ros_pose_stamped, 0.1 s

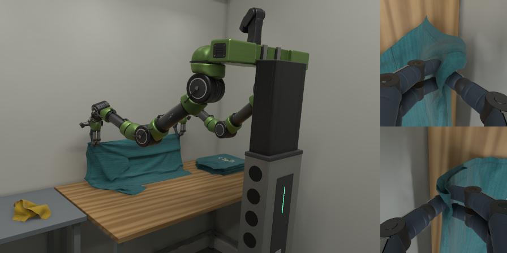R 813 -266 1049, 21 2 -98, -97 -12 -21, 0, tips 0 -4 146, 12 12 146, -12 12 146. L 814 343 1049, 21 -3 -98, 97 -12 21, 0, tips 0 7 145, 12 -10 147, -12 -10 146. Base. Camera -807 1124 1449, 72 -67 -16, -67 -74 5
right_pose: {position: {x: 0.8125, y: -0.2663, z: 1.0495}, orientation: {x: -0.743, y: 0.661, z: -0.071, w: 0.078}}
right_gripper: {position: 0.0000}
right_thumb: {thumb_x: 0.0000, thumb_y: -0.0043, thumb_z: 0.1456}
right_index: {index_x: 0.0115, index_y: 0.0119, index_z: 0.1464}
right_middle: {middle_x: -0.0115, middle_y: 0.0120, middle_z: 0.1463}
left_pose: {position: {x: 0.8135, y: 0.3433, z: 1.0490}, orientation: {x: 0.745, y: 0.658, z: 0.069, w: 0.080}}
left_gripper: {position: 0.0002}
left_thumb: {thumb_x: 0.0000, thumb_y: 0.0072, thumb_z: 0.1452}
left_index: {index_x: 0.0115, index_y: -0.0101, index_z: 0.1467}
left_middle: {middle_x: -0.0115, middle_y: -0.0102, middle_z: 0.1460}
base: {forward: 0.0000, left: 0.0000, turn_left: 0.000}

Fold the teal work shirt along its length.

right_pose: {position: {x: 0.8233, y: -0.2670, z: 1.0465}, orientation: {x: -0.743, y: 0.660, z: -0.077, w: 0.085}}
right_thumb: {thumb_x: 0.0000, thumb_y: 0.0274, thumb_z: 0.1239}
right_index: {index_x: 0.0115, index_y: -0.0128, index_z: 0.1338}
right_middle: {middle_x: -0.0115, middle_y: -0.0126, middle_z: 0.1338}
left_pose: {position: {x: 0.8237, y: 0.3439, z: 1.0468}, orientation: {x: 0.745, y: 0.658, z: 0.072, w: 0.086}}
left_gripper: {position: 0.0000}
left_thumb: {thumb_x: 0.0000, thumb_y: -0.0243, thumb_z: 0.1245}
left_index: {index_x: 0.0115, index_y: 0.0161, index_z: 0.1329}
left_middle: {middle_x: -0.0115, middle_y: 0.0135, middle_z: 0.1338}
